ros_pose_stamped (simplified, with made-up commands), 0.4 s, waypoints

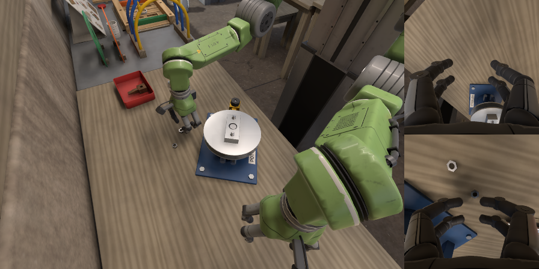R 459 -122 841, -1 0 -100, 15 -99 0, 27, tips 18 -21 131, 18 21 130, -18 21 130, -18 -21 131. L 473 318 974, 0 0 -100, 78 -62 0, 69, tips 18 42 146, 18 -43 147, -18 -43 146, -18 43 146. Base. Camera 635 324 1416, -29 -52 -80, -87 49 0
right_pose: {position: {x: 0.4589, y: -0.1217, z: 0.8410}, orientation: {x: -0.997, y: -0.073, z: 0.003, w: 0.002}}
right_gripper: {position: 0.0270}
right_thumb: {thumb_x: 0.0183, thumb_y: -0.0215, thumb_z: 0.1306}
right_index: {index_x: 0.0184, index_y: 0.0215, index_z: 0.1305}
right_middle: {middle_x: -0.0184, middle_y: 0.0214, middle_z: 0.1305}
right_ring: {ring_x: -0.0184, ring_y: -0.0213, ring_z: 0.1306}
left_pose: {position: {x: 0.4731, y: 0.3185, z: 0.9742}, orientation: {x: 0.901, y: 0.434, z: -0.002, w: 0.000}}
left_gripper: {position: 0.0692}
left_thumb: {thumb_x: 0.0182, thumb_y: 0.0424, thumb_z: 0.1463}
left_index: {index_x: 0.0184, index_y: -0.0427, index_z: 0.1465}
left_middle: {middle_x: -0.0184, middle_y: -0.0428, middle_z: 0.1463}
left_ring: {ring_x: -0.0184, ring_y: 0.0428, ring_z: 0.1462}
base: {forward: 0.0000, left: 0.0000, turn_left: 0.000}

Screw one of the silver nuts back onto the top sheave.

right_pose: {position: {x: 0.4565, y: -0.1291, z: 0.8043}, orientation: {x: -0.999, y: -0.055, z: -0.001, w: -0.001}}
right_gripper: {position: 0.0273}
right_thumb: {thumb_x: 0.0183, thumb_y: -0.0201, thumb_z: 0.1307}
right_index: {index_x: 0.0184, index_y: 0.0206, index_z: 0.1305}
right_middle: {middle_x: -0.0184, middle_y: 0.0205, middle_z: 0.1305}
right_ring: {ring_x: -0.0184, ring_y: -0.0205, ring_z: 0.1306}
left_pose: {position: {x: 0.4732, y: 0.3164, z: 0.9754}, orientation: {x: 0.901, y: 0.434, z: 0.000, w: -0.001}}
left_gripper: {position: 0.0695}
left_thumb: {thumb_x: 0.0182, thumb_y: 0.0426, thumb_z: 0.1463}
left_index: {index_x: 0.0184, index_y: -0.0435, index_z: 0.1465}
left_middle: {middle_x: -0.0184, middle_y: -0.0431, middle_z: 0.1463}
left_ring: {ring_x: -0.0184, ring_y: 0.0432, ring_z: 0.1462}
base: {forward: -0.0001, left: 0.0000, turn_left: 0.000}
